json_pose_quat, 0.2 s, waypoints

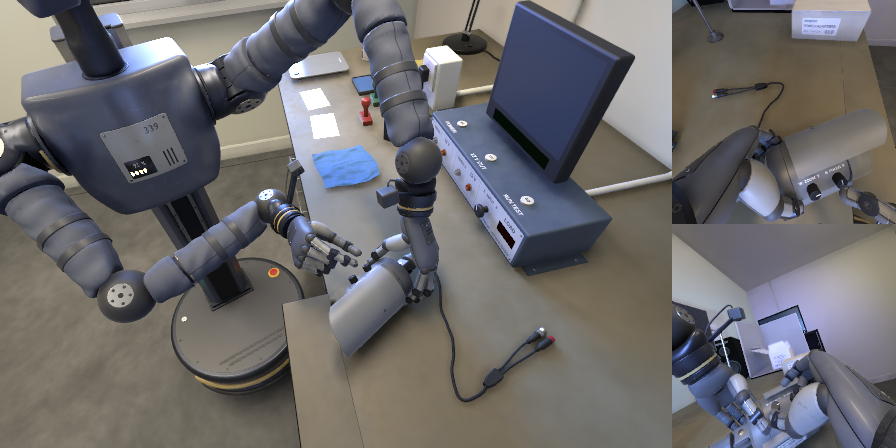R 506 235 99, 76 59 -28, 63 -57 53, 22, tips 14 20 124, 15 70 125, 7 44 73, -10 41 65, -22 39 59. L 556 283 50, -24 -47 -85, -91 -20 37, 77, tips 13 -4 124, 21 -95 125, 4 -96 125, -13 -90 122, -27 -92 108. Camera 831 40 607, -59 31 -74, 52 85 -6
{"right": {"position": [0.506, 0.235, 0.099], "rotation": [0.024, -0.651, -0.464, -0.600], "gripper": 0.022, "thumb": [0.014, 0.020, 0.124], "index": [0.015, 0.070, 0.125], "middle": [0.007, 0.044, 0.073], "ring": [-0.010, 0.041, 0.065], "little": [-0.022, 0.039, 0.059]}, "left": {"position": [0.556, 0.283, 0.050], "rotation": [0.273, 0.772, -0.573, 0.045], "gripper": 0.077, "thumb": [0.013, -0.004, 0.124], "index": [0.021, -0.095, 0.125], "middle": [0.004, -0.096, 0.125], "ring": [-0.013, -0.090, 0.122], "little": [-0.027, -0.092, 0.108]}}

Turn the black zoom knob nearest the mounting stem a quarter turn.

{"right": {"position": [0.492, 0.172, 0.132], "rotation": [0.010, -0.599, -0.571, -0.561], "gripper": 0.017, "thumb": [0.015, 0.024, 0.124], "index": [0.015, 0.069, 0.125], "middle": [0.006, 0.044, 0.074], "little": [-0.021, 0.040, 0.058]}, "left": {"position": [0.555, 0.281, 0.051], "rotation": [0.261, 0.772, -0.577, 0.053], "gripper": 0.063, "thumb": [0.018, -0.039, 0.120], "index": [0.020, -0.071, 0.126], "middle": [0.004, -0.084, 0.125], "ring": [-0.013, -0.091, 0.122], "little": [-0.027, -0.092, 0.109]}}
